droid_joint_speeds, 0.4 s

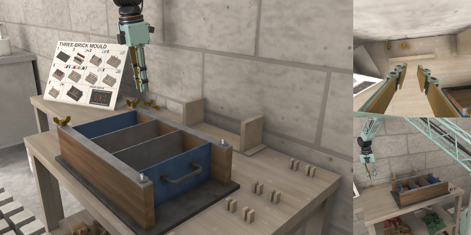R joints -21 51 75 -5 49 43, 945 322 136, 11 -2 -99, -33 -94 -1, 34. Torso joints 159. Base. Camera 164 -610 448, 68 65 -35, 69 -73 -2

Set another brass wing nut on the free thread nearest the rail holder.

[-0.08, 0.33, -0.58, -0.03, 0.17, -0.20, 0.81, 0.000, 0.000, 0.000, 0.000]
